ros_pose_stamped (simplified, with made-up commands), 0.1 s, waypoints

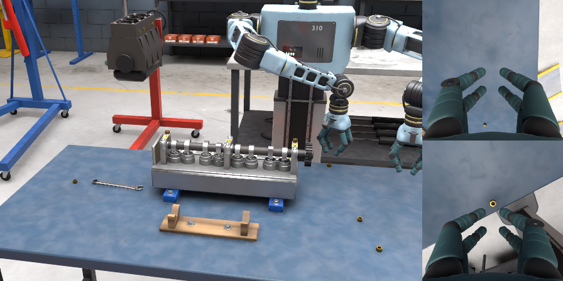R 299 122 859, -1 0 -100, -49 -87 0, 22, tips 19 -19 131, 19 19 131, -19 19 131, -19 -19 131. L 475 315 900, 1 -1 -100, 23 97 0, 22, tips 19 19 131, 19 -19 131, -19 -19 131, -19 18 131. Base. Camera 1728 -16 1516, -89 -18 -41, -19 98 -1
right_pose: {position: {x: 0.2988, y: 0.1216, z: 0.8593}, orientation: {x: 0.968, y: -0.251, z: -0.004, w: 0.001}}
right_gripper: {position: 0.0217}
right_thumb: {thumb_x: 0.0186, thumb_y: -0.0190, thumb_z: 0.1309}
right_index: {index_x: 0.0186, index_y: 0.0189, index_z: 0.1311}
right_middle: {middle_x: -0.0186, middle_y: 0.0191, middle_z: 0.1309}
right_ring: {ring_x: -0.0186, ring_y: -0.0189, ring_z: 0.1312}
left_pose: {position: {x: 0.4749, y: 0.3152, z: 0.9002}, orientation: {x: 0.117, y: 0.993, z: -0.002, w: 0.004}}
left_gripper: {position: 0.0222}
left_thumb: {thumb_x: 0.0186, thumb_y: 0.0190, thumb_z: 0.1312}
left_index: {index_x: 0.0186, index_y: -0.0194, index_z: 0.1312}
left_middle: {middle_x: -0.0186, middle_y: -0.0190, middle_z: 0.1309}
left_ring: {ring_x: -0.0186, ring_y: 0.0185, ring_z: 0.1310}
base: {forward: 0.0000, left: 0.0000, turn_left: 0.000}

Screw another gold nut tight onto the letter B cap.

right_pose: {position: {x: 0.2988, y: 0.1216, z: 0.8553}, orientation: {x: 0.969, y: -0.246, z: -0.003, w: 0.000}}
right_gripper: {position: 0.0215}
right_thumb: {thumb_x: 0.0186, thumb_y: -0.0191, thumb_z: 0.1309}
right_index: {index_x: 0.0186, index_y: 0.0186, index_z: 0.1312}
right_middle: {middle_x: -0.0186, middle_y: 0.0184, middle_z: 0.1308}
right_ring: {ring_x: -0.0186, ring_y: -0.0186, ring_z: 0.1312}
left_pose: {position: {x: 0.4746, y: 0.3146, z: 0.9004}, orientation: {x: 0.117, y: 0.993, z: -0.002, w: 0.004}}
left_gripper: {position: 0.0228}
left_index: {index_x: 0.0186, index_y: -0.0191, index_z: 0.1315}
left_middle: {middle_x: -0.0186, middle_y: -0.0191, middle_z: 0.1308}
left_ring: {ring_x: -0.0186, ring_y: 0.0188, ring_z: 0.1311}
base: {forward: 0.0000, left: -0.0001, turn_left: 0.000}
